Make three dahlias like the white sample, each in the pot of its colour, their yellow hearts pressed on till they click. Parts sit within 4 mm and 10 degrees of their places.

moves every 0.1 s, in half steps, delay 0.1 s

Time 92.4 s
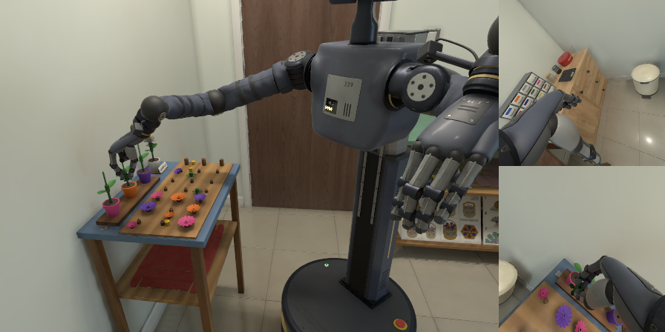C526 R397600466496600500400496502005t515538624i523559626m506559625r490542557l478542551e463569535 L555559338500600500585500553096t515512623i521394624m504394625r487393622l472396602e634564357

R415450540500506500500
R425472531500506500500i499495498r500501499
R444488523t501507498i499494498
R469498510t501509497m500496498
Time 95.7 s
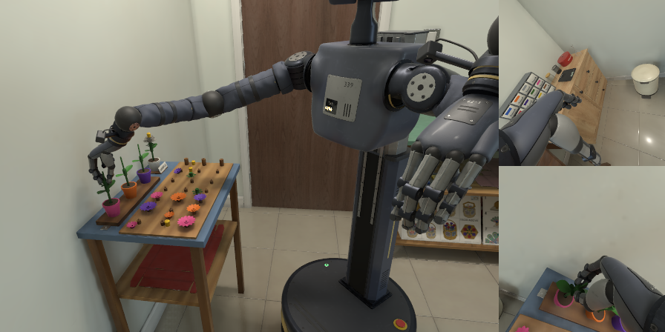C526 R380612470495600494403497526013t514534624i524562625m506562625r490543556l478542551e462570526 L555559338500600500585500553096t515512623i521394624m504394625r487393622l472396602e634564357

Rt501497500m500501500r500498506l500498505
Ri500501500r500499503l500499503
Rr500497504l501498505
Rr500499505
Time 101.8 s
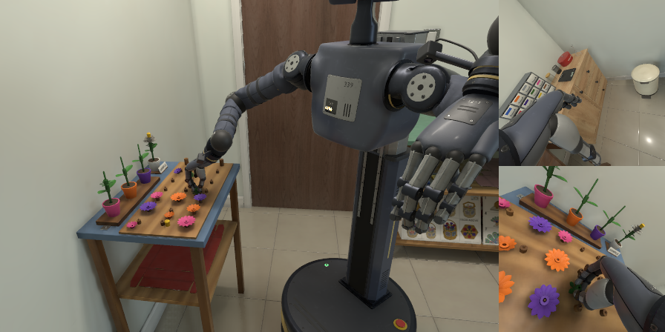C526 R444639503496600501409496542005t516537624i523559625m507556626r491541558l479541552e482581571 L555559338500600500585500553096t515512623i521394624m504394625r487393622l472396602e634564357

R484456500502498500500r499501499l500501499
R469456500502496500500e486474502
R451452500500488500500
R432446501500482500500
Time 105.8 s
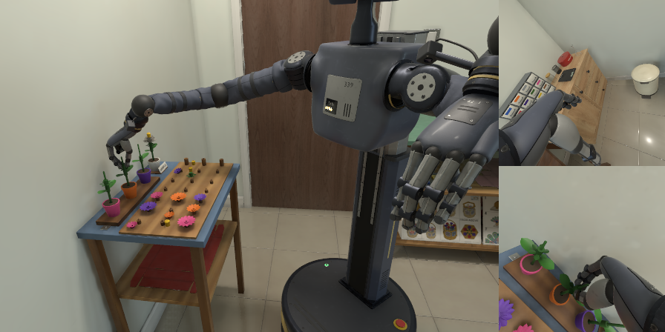C526 R384611499500600507400500497005t515538624i524559625m507556626r490543556l478542551e467569553 L555559338500600500585500553096t515512623i521394624m504394625r487393622l472396602e634564357

Rt500502499i500499499m500498499
Rt500499500i500501500m500501500
Rt500498500i500502500m500502500
R500500500500500498500t500497500i500504500m500504500
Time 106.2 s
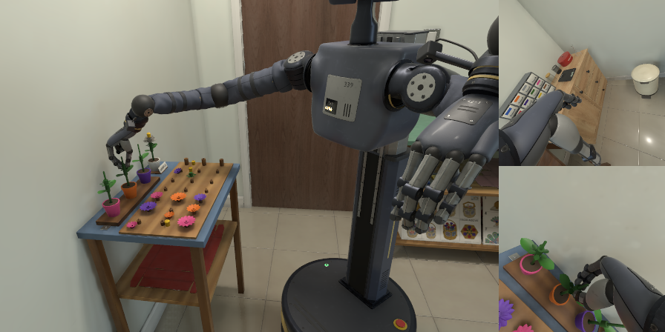C526 R384611499500600507400500497008t515535624i524560625m507557626r490543556l478542551e467569553 L555559338500600500585500553096t515512623i521394624m504394625r487393622l472396602e634564357

Rt500497500m500504500
Rm500504500r500500501l500500501
Ri500499500r500500503
Rt500499500r500499503l501498505
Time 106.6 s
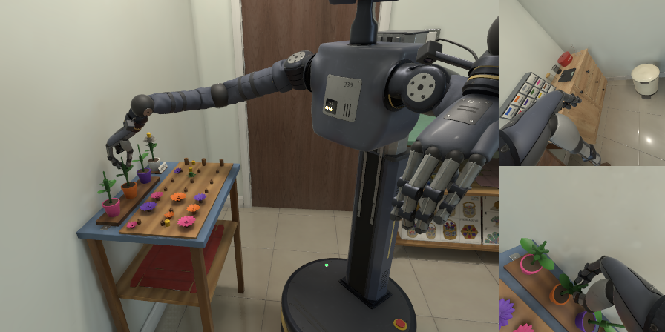C526 R384611499501600507400501497014t515533624i524563625m507562626r490543557l478542552e467569553 L555559338500600500585500553096t515512623i521394624m504394625r487393622l472396602e634564357

Rr500498506l500499503
Rr500499504l500499502
Rr500501503l500500502
Rr500500502
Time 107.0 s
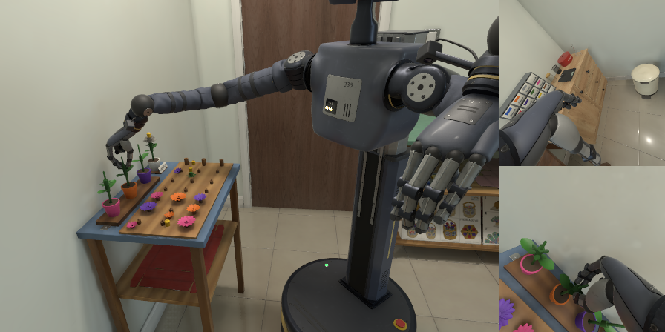C526 R384611499501600507400501497015t515532624i524562625m507562626r490541563l478540556e467569553 L555559338500600500585500553096t515512623i521394624m504394625r487393622l472396602e634564357

R500494500r500500502
R500472500l500500502
R502446501r500500502
R505430505r500499501
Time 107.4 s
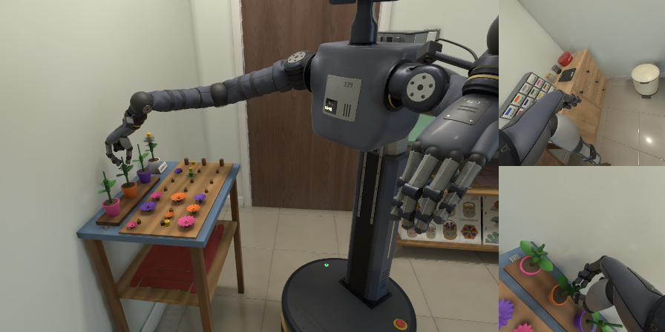C526 R385606499501600506400501497015t515532624i524562625m507562626r490541565l478540558e466567553 L554559338500600500585500553096t515512623i521394624m504394625r487393622l472396602e634564357

R513422509t500496500i500504500m500504499r500499501
R536428528500500500500l501499501
R562440548499500502500m500503500
R580476564497500503500e546476600
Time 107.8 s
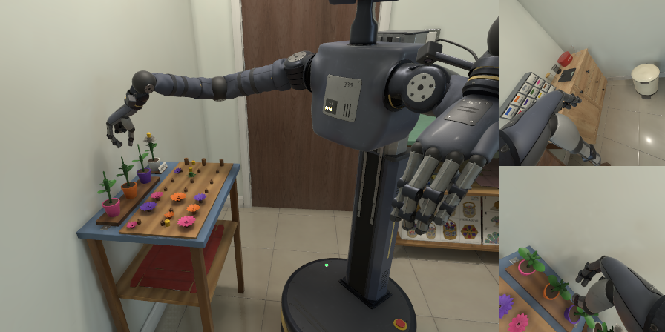C526 R392591504499600506400500497022t515528624i524565625m507566625r490540566l479539559e469562562 L554559338500600500585500553096t515512623i521394624m504394625r487393622l472396602e634564357

R588512570496500501500e560474606
R588538570e573466607
R588548568498500499500e576454596
R588552568496500499500
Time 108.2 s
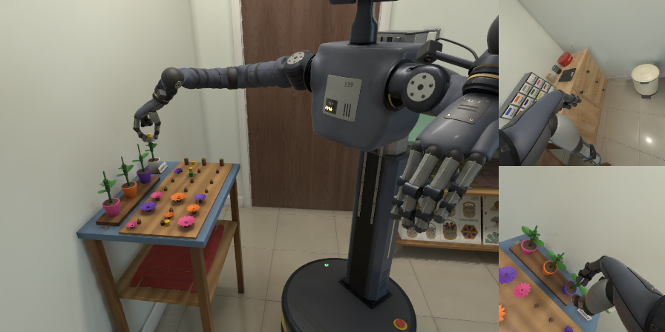C526 R410596519498600504400498497022t515528624i524566625m507566625r490540566l479539559e483555584 L554559338500600500585500553096t515512623i521394624m504394625r487393622l472396602e634564357

R589552566496500501500
R584558563
R575570559498500500500
R557584545496500499500
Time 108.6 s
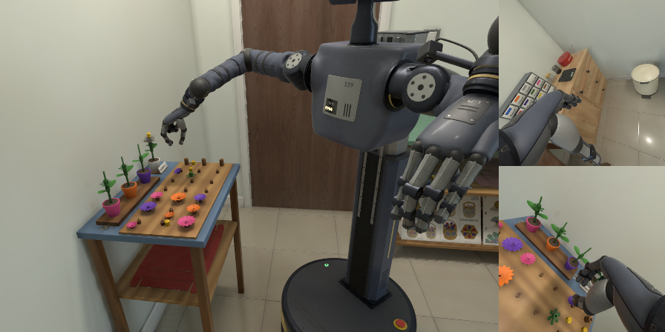C526 R428609533496600502400496497022t515528624i524566625m507566625r490540566l479539559e499539597 L555558338500600500585500553096t515512623i521394624m504394625r487393622l472396602e634564357

R539594531496500499500
R521584517
R508562508
R500532502
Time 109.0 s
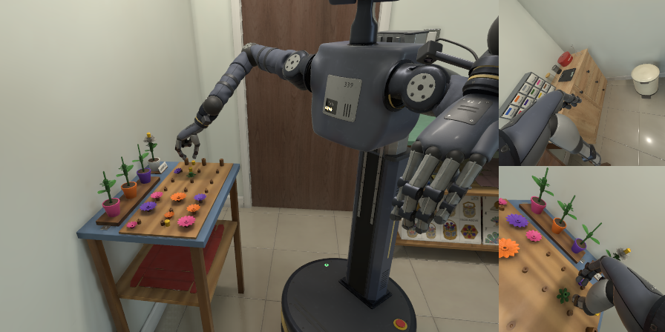C526 R434626537497600500400497497022t515528624i524566625m507566625r490540566l479539559e499539597 L554558338500600500585500553096t515512623i521394624m504394625r487393622l472396602e634564357

R500510500
hold
hold
hold
hold
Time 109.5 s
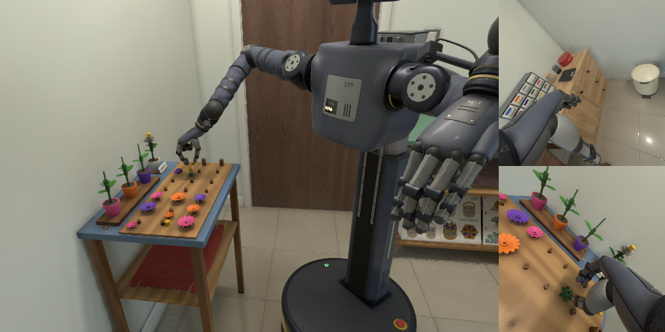C526 R434627537497600500400497497022t515528624i524566625m507566625r490540566l479539559e499540597 L555559338500600500585500553096t515512623i521394624m504394625r487393622l472396602e634564357

hold
R498498500
hold
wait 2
R498522500499498502500
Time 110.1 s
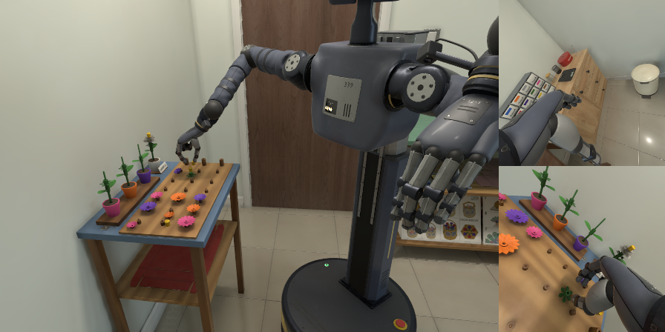C526 R433627537497600500400497497022t515528624i524566625m507566625r490540566l479539559e499540597 L555559338500600500585500553096t515512623i521394624m504394625r487393622l472396602e634564357

R498542500
R498548500
R498544500
R498538500
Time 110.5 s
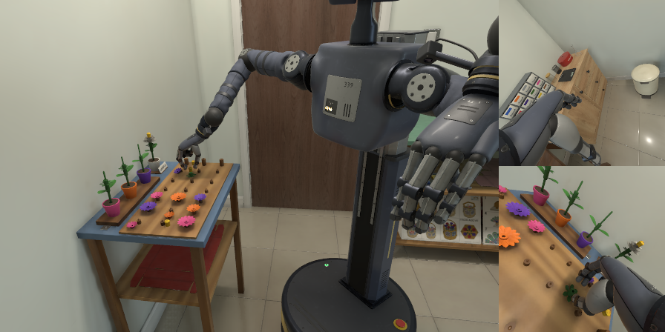C526 R433636538496600500400496496023t515528624i524566625m507566625r490540566l479539559e496544595 L554559338500600500585500553096t515512623i521394624m504394625r487393622l472396602e634564357

R500532500
R500518500
R500506500
hold
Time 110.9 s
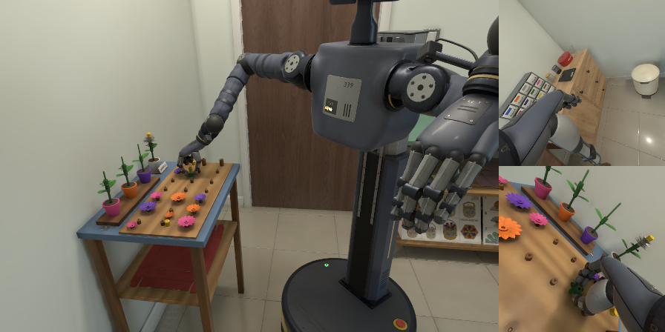C526 R432641537496600500400496496023t515528624i524566625m507566625r490540566l479539559e495547594 L555559338500600500585500553096t515512623i521394624m504394625r487393622l472396602e634564357

Rt500505500i500497500m500496500
Rt500506500i500496500m500495500
Ri500496500m500495500
Rt500505500i500496500m500495500
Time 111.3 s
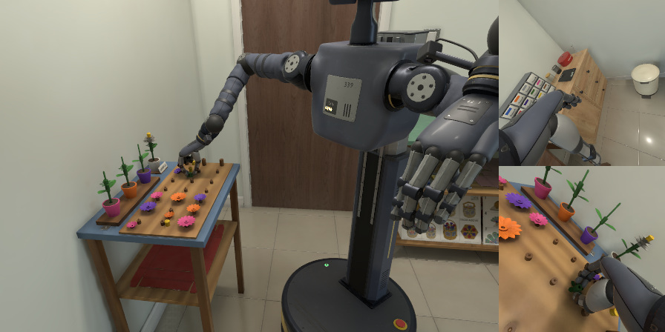C526 R433641538496600500400496496013t515533624i524562625m507561625r490540566l479539559e495547594 L555559338500600500585500553096t515512623i521394624m504394625r487393622l472396602e634564357

Rt500504500i500496500m500495500
Rt500504500i500496500m500495500
Rt499500500i500495500m500494500
Rt500504499i499499500m499498499
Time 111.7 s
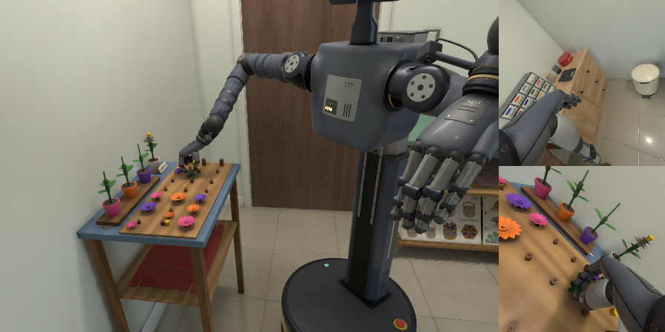C526 R432641538495600500400495496007t515535625i524558626m507556626r490540566l479539559e495547594 L555559338500600500585500553096t515512623i521394624m504394625r487393622l472396602e634564357

Rt501509497i499499499m499498498r500500498l500500499
Rt502514495i499497498m499497497r500500497l501500497
Rt501512496i499495498r500500497
Ri499494498m500494498r500500497l501500497
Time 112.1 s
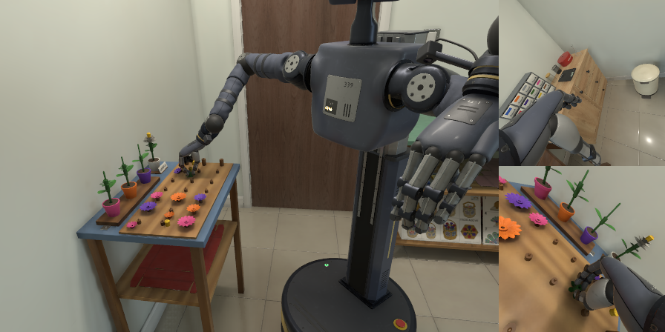C526 R432641538496600500400496496004t516538624i524559625m506556625r490540563l479539557e495547594 L555559338500600500585500553096t515512623i521394624m504394625r487393622l472396602e634564357

Ri499493498r500500497
Rr500500497l500500498
Rr500500497l500500498
R500496500
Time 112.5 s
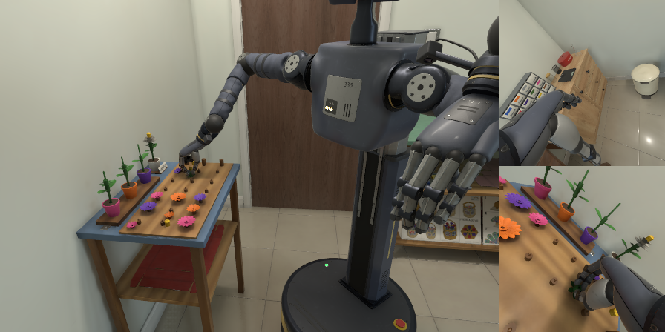C526 R433641538496600500400496496004t515538624i524558625m506556626r490540560l479539554e495547594 L555559338500600500585500553096t515512623i521394624m504394625r487393622l472396602e634564357

R500480500r500501497l500501498
R498462499
R489456499
R477452498r499501499l500501499
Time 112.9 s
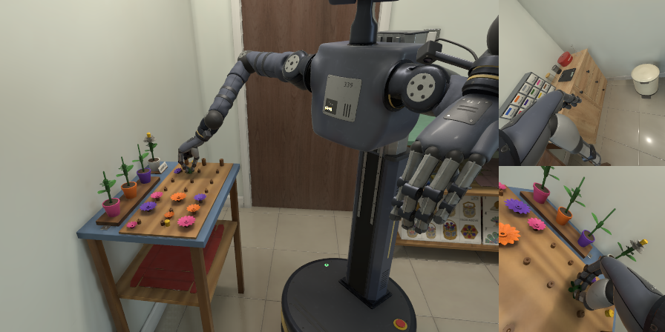C526 R432634537495600500400495496004t515538624i524558625m506556626r490541557l479540552e496544595 L555559338500600500585500553096t515512623i521394624m504394625r487393622l472396602e634564357

R459444494500496498500
R444434492500492498500
R436426492500490500500t500510497r500502499l500501499
R432422491500490502500
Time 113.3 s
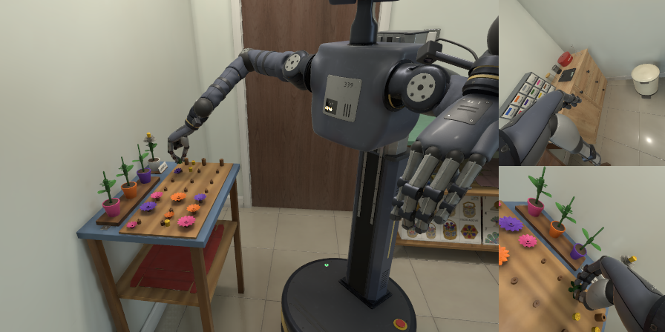C526 R421621536496600500400496492004t515538624i524558625m506556626r490542556l478541551e496543595 L555559338500600500585500553096t515512623i521394624m504394625r487393622l472396602e634564357

R431418489500488500500
R431418489500488500500
R433424490500490502500
R438430491500492502500
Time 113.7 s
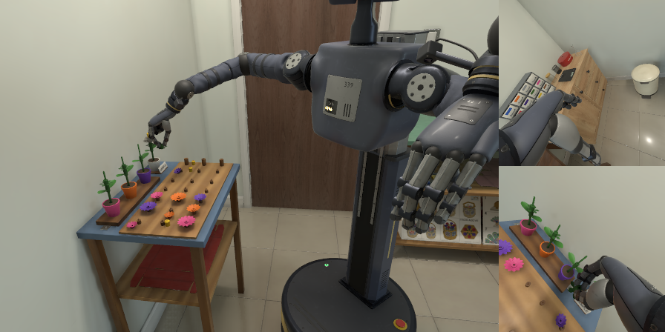C526 R406603534496600499401496484004t515537624i524558625m506556625r490543556l478542551e492548592 L555559338500600500585500553096t515512623i521394624m504394625r487393622l472396602e634564357

R451444494500492500500
R468462496500494500500
R483480498
hold
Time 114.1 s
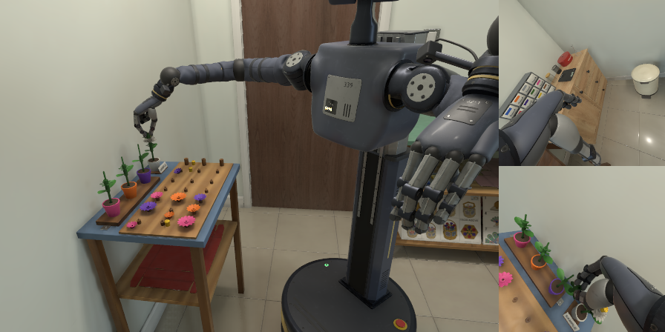C526 R398595532496600499402496480004t515537624i524558625m506556625r490543556l478542551e487552588 L554559338500600500585500553096t515512623i521394624m504394625r487393622l472396602e634564357

hold
hold
hold
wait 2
R483504490501496504500
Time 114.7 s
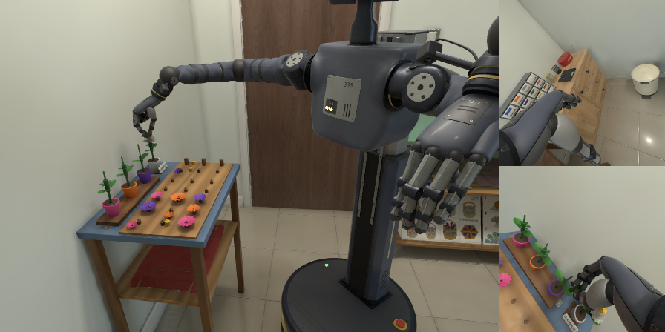C526 R398595532496600499402496480004t515537624i524558625m506556625r490543556l478542551e487552588 L555559338500600500585500553096t515512623i521394624m504394625r487393622l472396602e634564357

R468508479500494506500e478514479
R463510476500492506500
R468508481500494506500
R481510488501496504500
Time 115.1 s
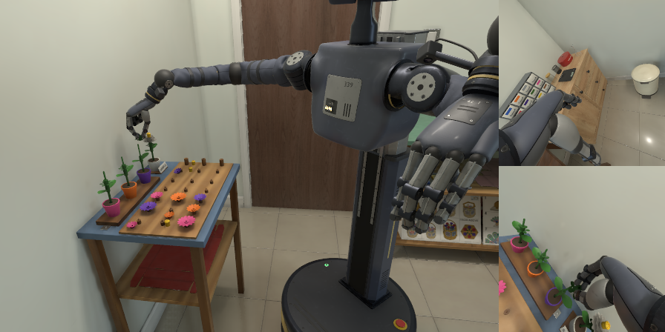C526 R391597528492600499404492475004t515537624i524558625m506556625r490543556l478542551e483555584 L554559338500600500585500553096t515512623i521394624m504394625r487393622l472396602e634564357

R493510496
R500514498
R500516500
R500518500
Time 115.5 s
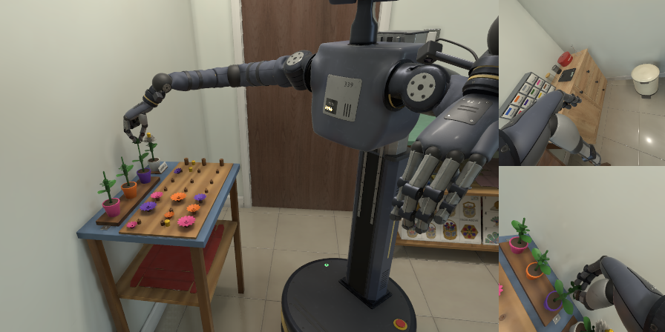C526 R390599527491600499404491474004t515537624i524558625m506556625r490543556l478542551e482556583 L555559338500600500585500553096t515512623i521394624m504394625r487393622l472396602e634564357

R500522502
R498534500
R498546500
R500546498
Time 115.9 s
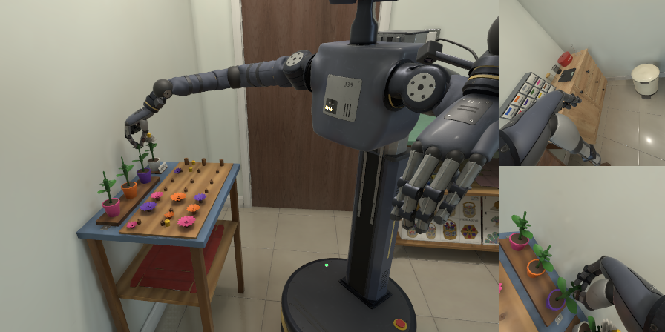C526 R390606528491600499404491474004t515537624i524558625m506556625r490543556l478542551e482558582 L555559338500600500585500553096t515512623i521394624m504394625r487393622l472396602e634564357

R500536500
R500518500
hold
hold
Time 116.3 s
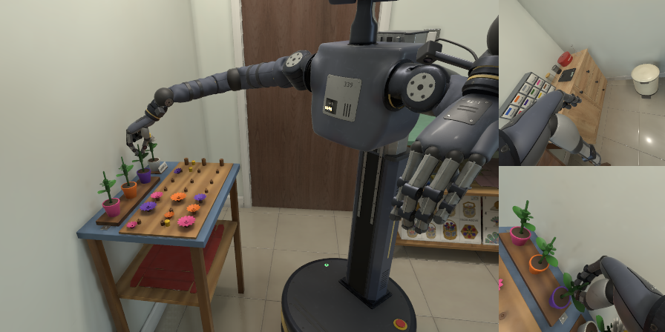C526 R390611527491600499404491474004t515537624i524558625m506556625r490543556l478542551e482559582 L555559338500600500585500553096t515512623i521394624m504394625r487393622l472396602e634564357

Rt501508498i499496499m500496498
Rt500503499i499499499m500499499
Rt500499500i500501500m500501500
Rt500498500i500502500m500502500
Rt500497500i500503500m500503500
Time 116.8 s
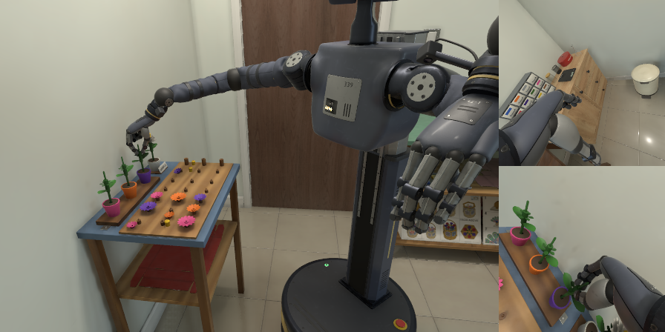C526 R390611527491600499404491474007t515536625i524559625m506557626r490543556l478542551e482559582 L555559338500600500585500553096t515512623i521394624m504394625r487393622l472396602e634564357

Rt500497500i500503500m500503500
Rm500503500
Ri500500501m500503500r500499502l500499501
Ri500499500r500498506l501498505
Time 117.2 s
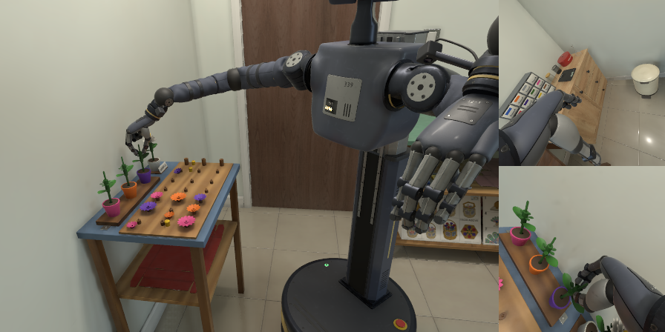C526 R390611527491600499404491474014t515533625i524562625m506561626r490543556l478542551e482559582 L555559338500600500585500553096t515512623i521394624m504394625r487393622l472396602e634564357

Rm500501500r500499504l500498504
Rt500499500r500497504l501499506
Rr500498504
Rl501500504
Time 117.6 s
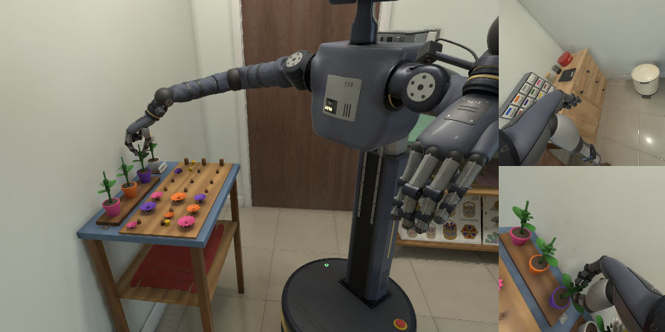C526 R390611527491600499404491474014t515532625i524561625m506562626r490540562l478539557e482559582 L555559338500600500585500553096t515512623i521394624m504394625r487393622l472396602e634564357

R500496500
R500474500r500501502
R502450500
R503432497
